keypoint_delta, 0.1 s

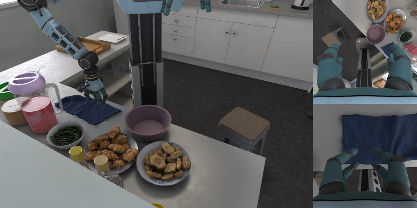R -297 608 839, 0 100 0, -84 0 53, 30, tips 18 -23 131, 19 23 131, -19 23 131, -19 -23 131. L 87 143 673, 0 100 0, -96 0 -27, 112, tips 19 66 131, 19 -66 131, -19 -66 131, -19 66 131. Camera 678, 0 60 80, 100 1 0

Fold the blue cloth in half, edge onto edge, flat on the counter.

R528515471497499501505499498t500500501i500501500m500500500r500500500 L500500500500500500500500500
